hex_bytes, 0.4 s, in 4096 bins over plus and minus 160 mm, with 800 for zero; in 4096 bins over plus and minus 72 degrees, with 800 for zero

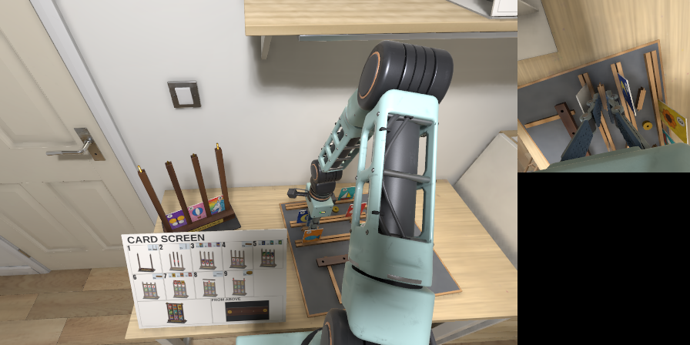R 183 763 475, 1 100 1, -10 -1 99, 12. Base. Camera 830, 0 72 69, 100 0 0

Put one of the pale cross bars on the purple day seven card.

B0F8414D38078187B4FFF800800800
